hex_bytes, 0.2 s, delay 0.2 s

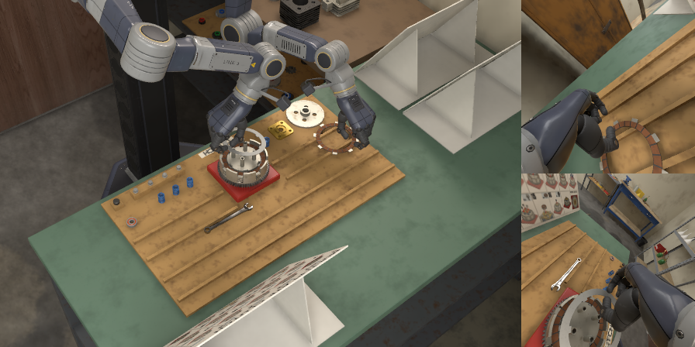R -40 1168 1064, -3 100 -2, -79 -4 -61, 2, tips 18 34 107, 19 56 107, 7 45 66, -10 42 59, -22 41 53. L 282 1258 1178, 4 100 -6, -61 7 79, 13, tips 18 -27 107, 17 -67 108, 6 -43 74, -10 -40 66, -21 -39 59. Base. Camera 1303, 3 76 65, 100 -3 0

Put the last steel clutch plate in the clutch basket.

80A8179038897ED816FFC8008008008008008008008008008008008008008008008067FF7FF800800800DC8800800800800800800800800800800800800800800800800800800
